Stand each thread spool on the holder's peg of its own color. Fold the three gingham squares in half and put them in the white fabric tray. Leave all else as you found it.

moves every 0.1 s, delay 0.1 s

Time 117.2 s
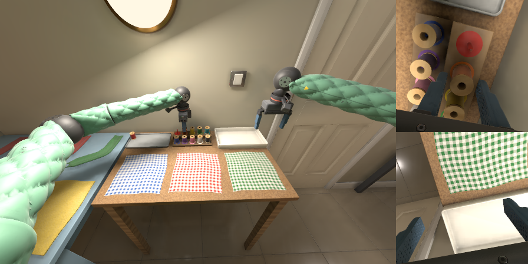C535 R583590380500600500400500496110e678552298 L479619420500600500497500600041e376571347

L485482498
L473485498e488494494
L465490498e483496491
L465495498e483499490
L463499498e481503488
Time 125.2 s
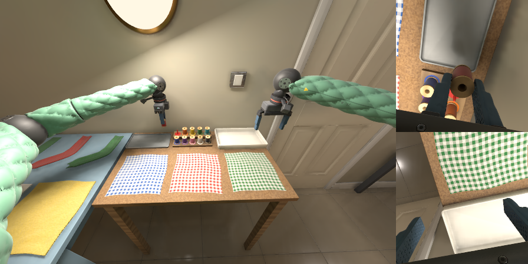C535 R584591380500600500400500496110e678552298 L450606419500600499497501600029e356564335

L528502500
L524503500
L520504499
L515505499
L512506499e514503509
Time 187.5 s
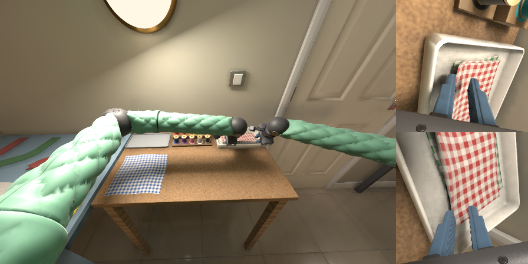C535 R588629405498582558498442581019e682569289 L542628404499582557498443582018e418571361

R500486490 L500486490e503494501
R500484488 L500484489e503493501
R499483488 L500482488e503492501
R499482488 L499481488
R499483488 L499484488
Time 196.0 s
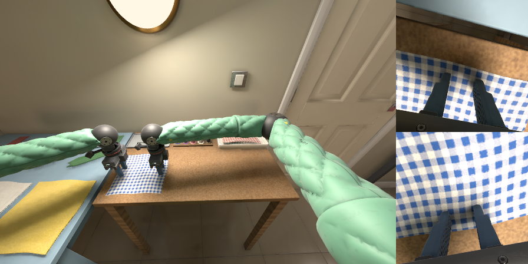C535 R456636355500600500495500600031e581578365 L410636353500600500496500600032e313571273

hold
R501502499500500500490 L501502499499500500490
R501502499500500500490 L501501499499500500490
L501501499500500500490
R500501499500500501503
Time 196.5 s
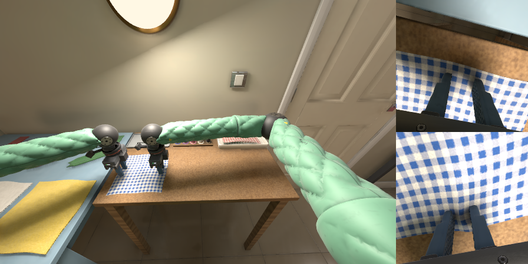C535 R456636355500600500495500600023e581578366 L410636353500600500496500600023e313571274

R500501499500500501494 L501502499500500500493
R501501499500500500490 L501501499
R501501499500500500490
hold
R501502498500500500495 L501501499500500500492
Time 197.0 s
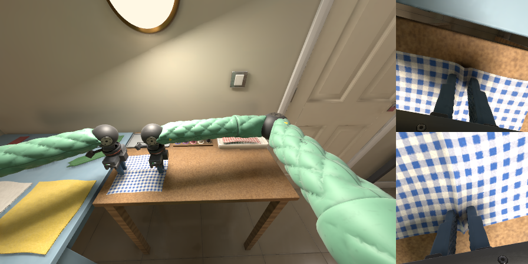C535 R456636355500600500496500600016e581578366 L410636353500600500496500600017e313571274

hold
R501501499500500500494
R501501499500500500494
R501501499500500500495 L500501499500500500495
L500501499500500500495
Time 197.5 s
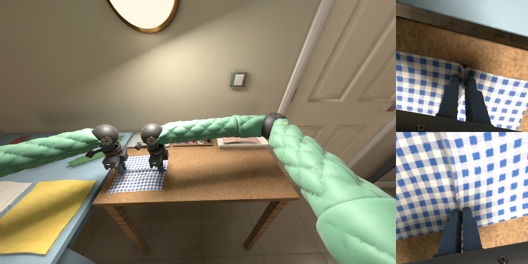C535 R456636355500600500496500600004e581578366 L410636353500600500496500600003e313571274

R501502499
hold
L501502499
R501501499
hold
L500501499
R501502499
hold
hold
R501501499
hold
hold
R501502499
hold
L501502499
R501501499
hold
R501502500 L500501499
hold
hold
R501501499
hold
hold
R501502499 L501502499
hold
L500501499
hold
hold
R501501499
hold
L501502499
R501502499
L500501499
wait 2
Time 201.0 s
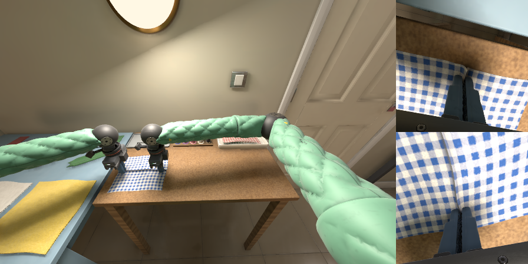C535 R456636355500600500496500600004e581578366 L410636353500600500496500600002e313571274

R501501499
hold
L501502499
R501502499
L500501499
hold
hold
hold
R501501499
L501502499
hold
R501502500 L500501499
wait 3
R501501499
hold
hold
R501500499
R501499499 L501499499
R501498500 L501498499
R501497500
R501497499501500501495 L500497499
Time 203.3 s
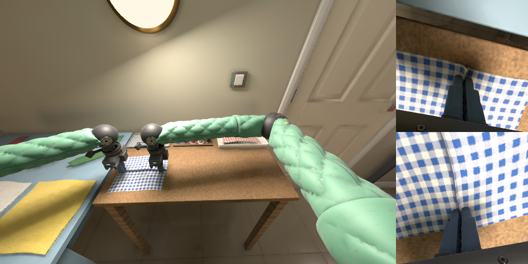C535 R456636355500600500496500600002e581578365 L410636353500600500496500600002e313571273

hold
L501498499
hold
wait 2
R501497499 L501496499
R501494499 L501493499
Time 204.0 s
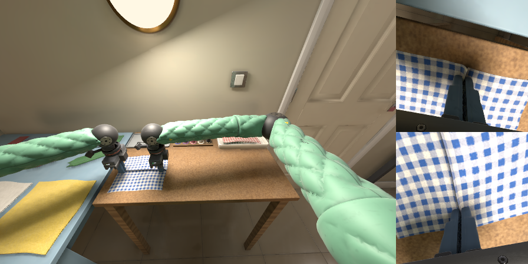C535 R456635354500600501496499600002e582578365 L410635353500600500496500600002e313571273

R501490499 L501489499
R501487499 L501487499
R501485499 L501485499
R501484499 L501484499
R500482499 L501483499
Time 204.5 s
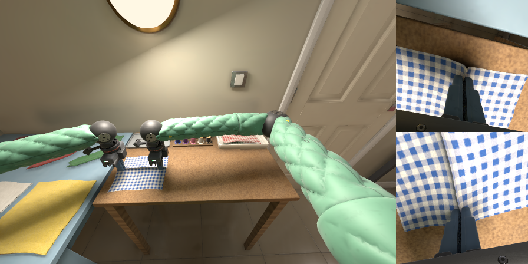C535 R456631354500600501496499600002e582575366 L410631353500600500496500600002e313570273

R500481499 L501481499
R501479499 L500479500
R501479499 L501479500
R501478499 L501478499
R501478499 L501477499
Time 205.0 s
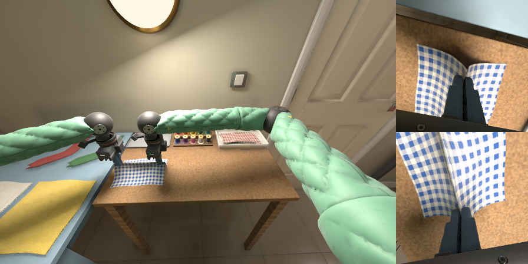C535 R456621355500600501496499600002e581570366 L410621353500600500496500600002e313567273

R501477499 L501477499
R501478499 L501478499
R502479499 L502479500
R503480500 L503479501e501493506
R507481501502501500500 L507481501501500500500
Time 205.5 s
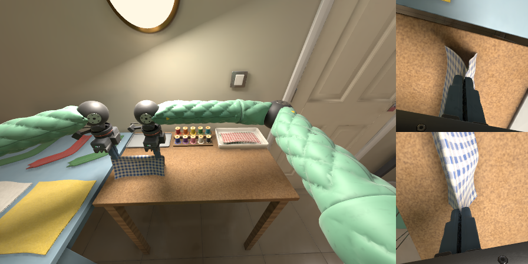C535 R456611355500600501496499600002e581565367 L410611353500600500496500600002e313565274

R511482503503501500500 L511481503503500500500
R516481504505501500500 L515481505505500500500
R519483505505501500500 L518482506506501500500
R519484505506501500500 L519484506506501500500
R518487504505500499500 L518487506506501501500
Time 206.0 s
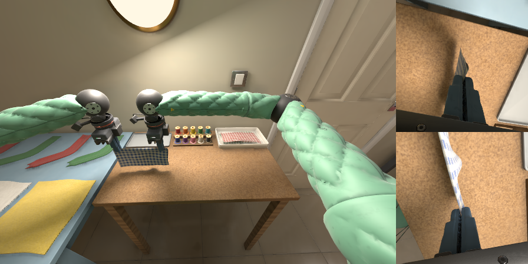C535 R462601356499600507497493600002e587558366 L416601355500600506496494600002e315561279

R515489504504500499500 L514489504505500501500
R511492502503500500500 L511492502504500500500
R506495501502501500500 L506495501
hold
hold
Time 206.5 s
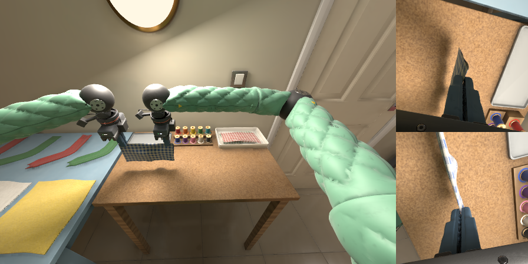C535 R468597358500599513498487599002e592554364 L422597357500599514497486599002e317560284

hold
hold
R509499499 L509498499
R518498498501500500500 L518498499
R530498499502500501500 L530497499501500501500
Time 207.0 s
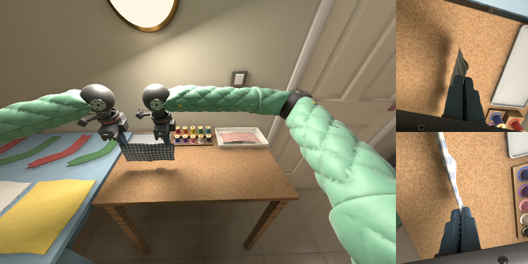C535 R469597358500599513498487599002e593554364 L423597357500599514497486599002e318561285

R537498499 L537497499502500501500
R541498500501500500500 L541497499502501500500
R541498500501500500500e538500486 L540498500502501500500e522500536
R539497501502499500500 L539498501502500500500
R539497501 L540497501502500500500
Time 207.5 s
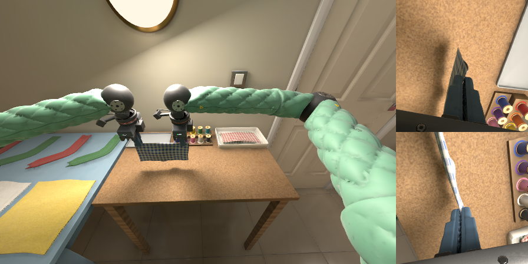C535 R486597359499599516498484599002e611554358 L440596357500599516498484599002e326561301

R540499502502500499500 L540498501502500500500
R541498503502500500500 L540498503502500500500
R540498503502500500500 L539498503502500500500
R540498503502500500500 L540498503502500500500e531499534
R539498503502500500500 L539497503502500500500
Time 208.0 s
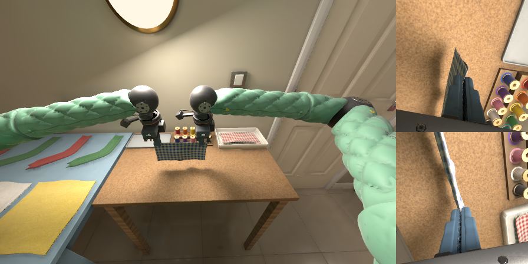C535 R506597360499598519497481598002e631555348 L460597359499598519497481598002e340562320

R539498504503500500500 L539497504502500500500
R539498505e535501473 L539498504503500500500
R540498505502500499500 L540499504
R541498505502501500500 L541498505503500500500
R541499505503500500500 L541498505
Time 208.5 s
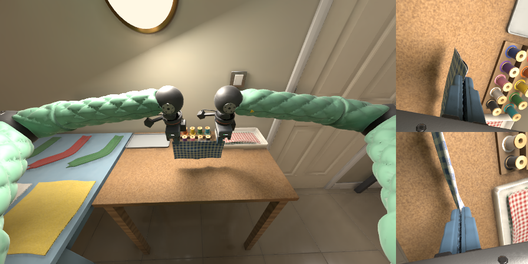C535 R525597363499597523497477597002e650556334 L480596361499597523497477597002e357560335

R542498505503500500500 L541498505503501500500
R542498506503500500500 L542499506
R541499507503500500500 L541499507503500500500e540498523
R540499509503500499500e526501466 L540498509503500500500e540496521
R538498510503500499500 L538497510503500500500
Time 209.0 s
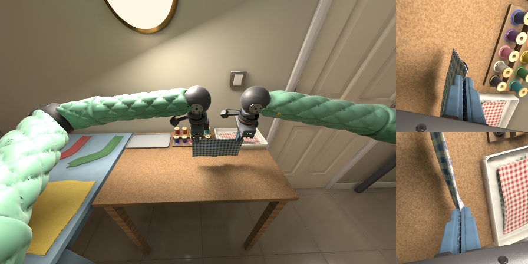C535 R547597366498596528497472596002e667558315 L501596365499596527498473596002e377559349

R537497511503500500500 L537498510503500499500
R535498511503500500500 L535499511503500499500
R533498513503501500500 L532498513504500500500
R529498515504501500500 L529497515504500500500
R526498517504500500500 L526498516504500500500
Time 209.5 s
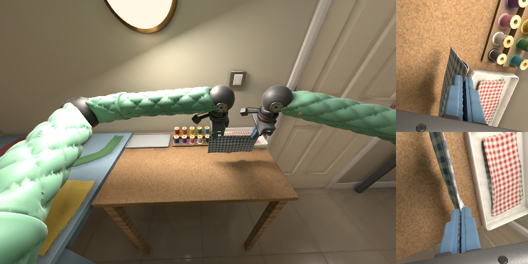C535 R566596373499595532498468595002e678558299 L520596371499595532498468595002e396557357

R524497520504500499500 L524498520504500500500
R523497524505500499500 L523498524505500500500
R523498528506500500500e504501492 L522498528506500499500
R522498530506500500500e503501494 L522498531506500499500
R521497533506500500500e501501498 L520497532506500500500
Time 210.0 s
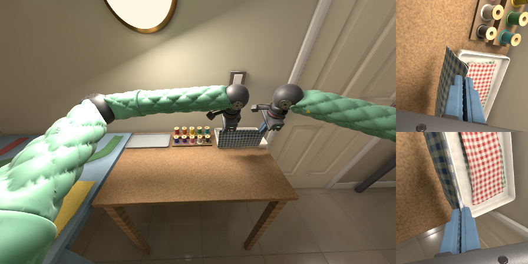C535 R579596384499592539498461592002e681559291 L533596383499592539498461592002e408556360

R517497533505500500500 L517497532505500500500
R513497532505500500500 L512497532505501500500e518497503
R508498530505500500500 L507498531505500500500e512499502
R504498528504500500500 L504498529505500500500e511501502
R502498528503500500500 L502499528e509502501
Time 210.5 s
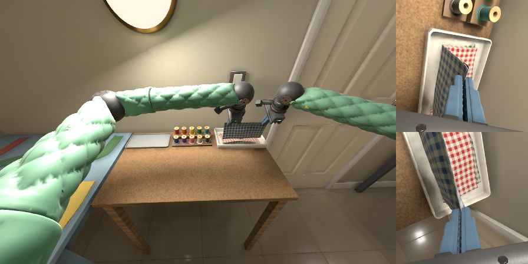C535 R587596401498588547498453588002e681559291 L541595400498589546498454589002e416554361

R501499527503500500500 L501499528503500499500
R501501527503500500500e491505517 L500501528503500500500
R500499526503500500500e490500517 L500499526503500500500
R500501525503500500500e490503517 L499501524503500500500
R499503522503500500500e491507515 L499502522
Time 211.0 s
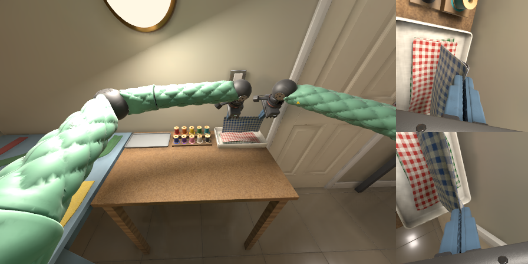C535 R588596416498586551498449586002e677560298 L542596414498586550498450586002e419553362

R499502521e492505514 L499503520502500500500
R499503517502500499500 L499503517502500500500
R499504515 L499505515
R499505513502500500500 L499505513502500499500
R499507511 L499508511
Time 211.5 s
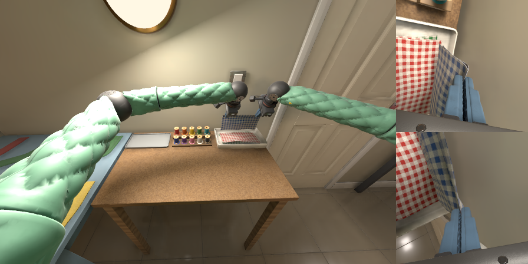C535 R588599426498585553497447585002e674562304 L542598425498585553498447585002e421554362

R499508509 L499509509
R499507507 L499507507501500500500
R498506504 L498506504
R498503502 L498503502
R499500501 L499501500
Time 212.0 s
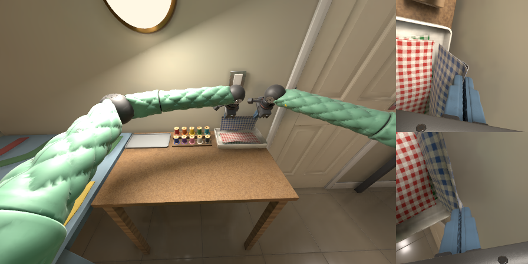C535 R588604431498584554498446584002e672564306 L542603429498584554498446584002e422557362

hold
hold
L499498499
hold
hold
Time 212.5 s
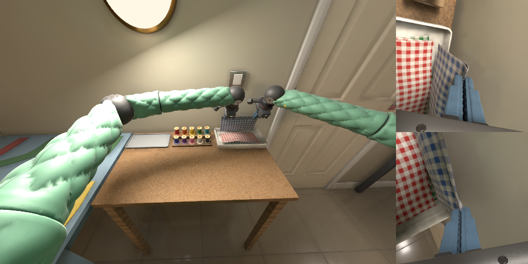C535 R588604432498584554498446584002e672564306 L542604430499584554498446584002e422558362

R498498498 L498498499
R497498498 L497498499
L497498498
R498498499
hold
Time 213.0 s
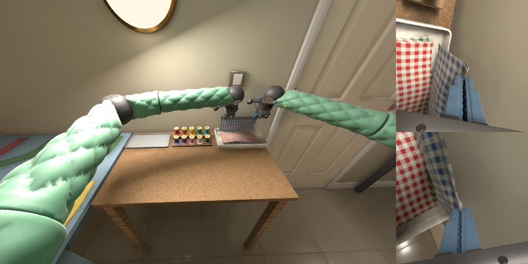C535 R588604431498584554498446584002e672564306 L542604430499584554498446584002e421558362

hold
hold
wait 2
R499500500 L499500500
R499502501501501500500 L499503502
R500505501 L499506502
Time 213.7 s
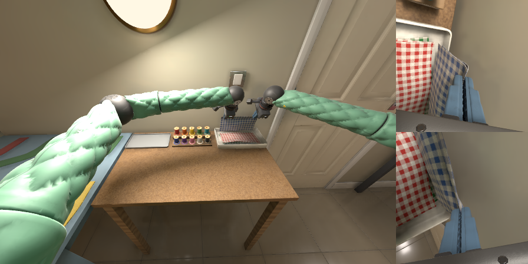C535 R588605432498584554498446584002e672564307 L542604430499584554498446584002e421558362

R500507500 L499507501
R500508497500500499500 L499507498501501500500
R499507493501500499500 L499507495
R499506489 L499507491501500500500
R500505486501500500500 L499506487
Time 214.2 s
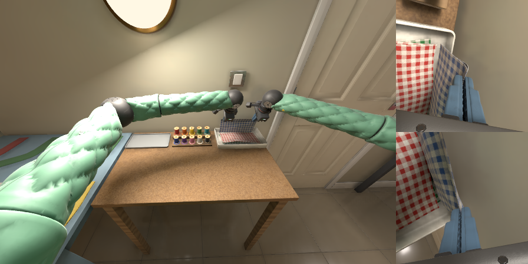C535 R588609430499583555498445583002e672566306 L542609430499584555498445584002e421560362

R500506485501500500500 L499506485501500500500
R500507486501500500500 L499507485
R499508487501500500500 L500508486501500501500
R499508487501500500500 L500509487501500501500
R500509487 L500509487501500500500
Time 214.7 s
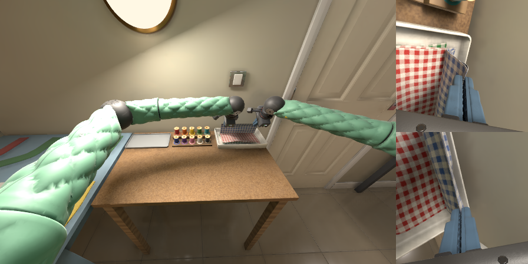C535 R588614424499582557498443582002e675567301 L542613423498583556499444583002e420563362

R500509487501500500500 L499509487
R499509488e502503496 L499509487501500500500e501507500
R499508488e501501497 L499509488e503505501
R499507489 L499508489
R500508489 L499507489
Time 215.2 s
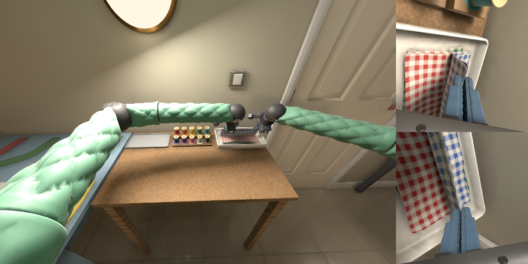C535 R588619418499582558498442582002e678568297 L542619417499582557499443582002e419565362

R500508489 L499507489
R500508489 L499508489
R499507489 L499508489
R499507490 L499508489
R499506490 L499507490
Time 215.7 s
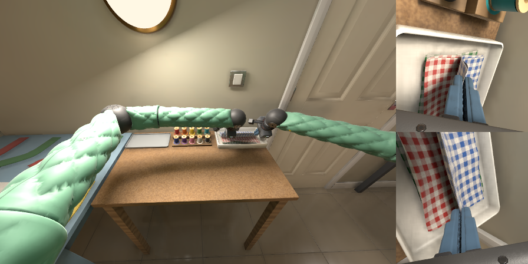C535 R588624413499582558498442582002e679569293 L542624411499582557499443582002e418568361

R499505491 L499506491
R500504491 L499505491
R500503492 L499504491
R500503492 L499503492
R499502493 L499502493
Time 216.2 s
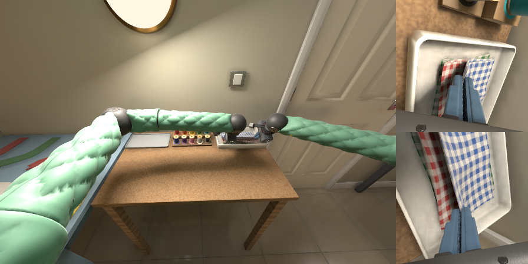C535 R588627409498582558498442582002e680570291 L542627408499582557499443582002e418570361

R499501495 L499501495
R499500497 L499500496
R500499498
hold
hold
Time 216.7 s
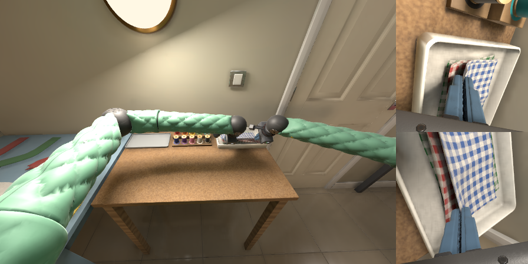C535 R588628407498582558498442582002e681570290 L542628406499582557499443582002e418571361

R499498499
R499498499500500500517 L499499499500500500517
hold
hold
hold
hold
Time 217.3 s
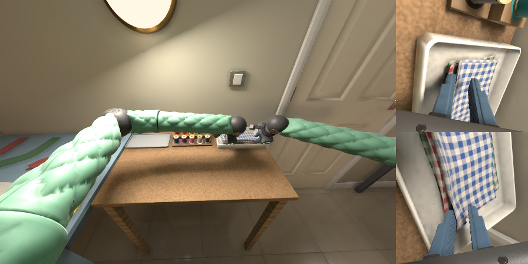C535 R588628407498582557498443582019e681570290 L542628406498582557499443582019e418571361

R499497498 L500496498
R499495496 L500495496
R499492495 L499492495
R499491494 L499491494
R499489492 L499489493
R499487491 L499488491
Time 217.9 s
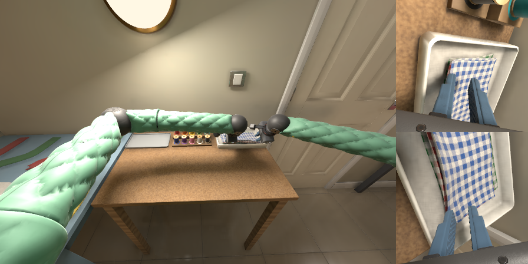C535 R588626406498582557498442582019e682569289 L542625404499582557499443582019e418570361

R500484490 L499484489e503492501
R500483489 L500483488
R499482487 L500482488
R499482487 L499483488
R499483489 L499483489
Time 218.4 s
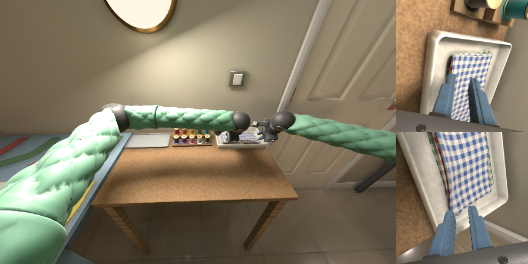C535 R588619401498582558498442582019e683567286 L542619400499582557499443582019e417566362

R499486490 L500486490
R499489493 L500489492
R499492495 L500491494
R499495497
hold
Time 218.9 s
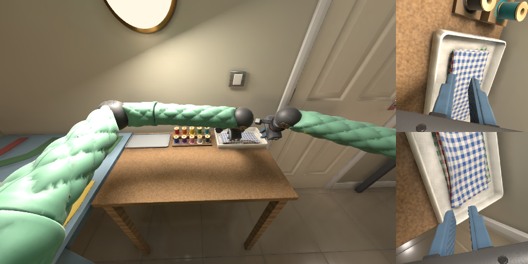C535 R588613397498582558498442582019e685566283 L543613396498582557499443582019e417563362

hold
hold
R499493494499500499504 L495493492498500499506
R500488488498500499512 L491487484496500499517
R500482481496500500500 L485480476493499500500
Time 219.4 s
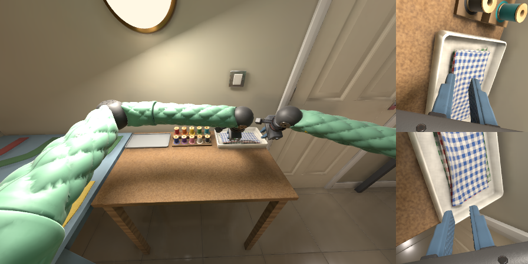C535 R588611395499583556498444583031e685565282 L541611393499583555498445583036e415562361

R502480477494500500510e503492493 L481477470491499500511
R503479474492500500500e503491493 L478475468490500499500
R504479474491500499511e503492494 L477477469491500499508
R505481474490500499500e503494495 L476482473491500500500
R506481474490500499512 L475485476492500500508
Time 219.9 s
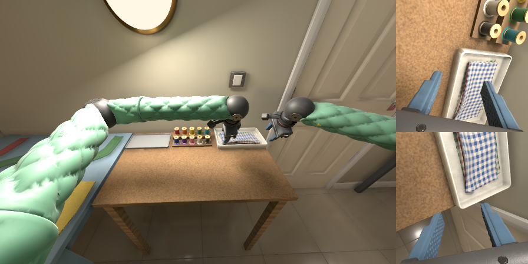C535 R590603384499589546498454589052e687562278 L532601380500590543497457590055e407560360

R506482472489500500500 L472488478492500500500
R506483472489500500513 L472489478493500500507e476498494
R509484471488500500500 L470491479493499500500
R511486471487500499515 L470492481493499500506
R512487471486500499500 L469493482493500500500
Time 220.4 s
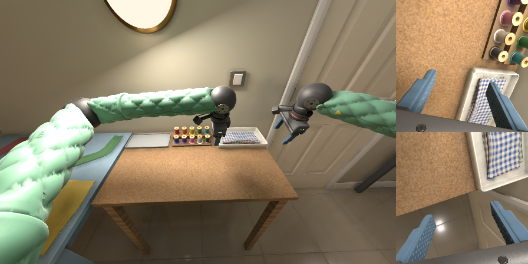C535 R595594370499596529497471596087e689558273 L518595369500595531497469595076e395559357

R513487471485501499512 L467493482493500500507
R513488473486501500500 L465493482493500500500
R512489475487500500506 L464493482494500500506
R510492480489500499500 L463494484494500500500e467496484
R507494486492500499500 L462494484494500500505e464482480
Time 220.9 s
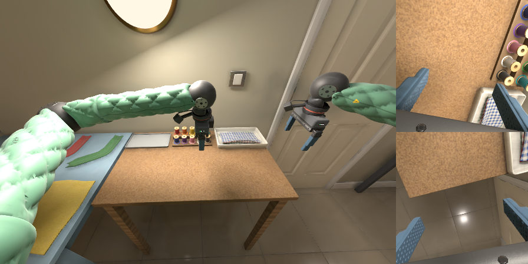C535 R601589357500600506498494600110e690557268 L501592360500598521497479598089e379560350

R503497493 L461494486494500500500e463482478
R501498497 L459494486494500500505e462493476
Re499500504 L459495487495500500500e465503476
L457495489495500500504e465505474
L456496490495500500500e462505471
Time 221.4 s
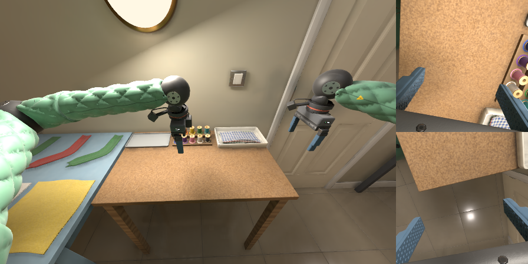C535 R603588355500600501498499600110e691557267 L481590354500599511497489599103e359555338

L454497490495500500503e462505468
L454496492496500500500e465505467
L453497494497500501500e465502465
L451498495497500501500
L451497497497500500504
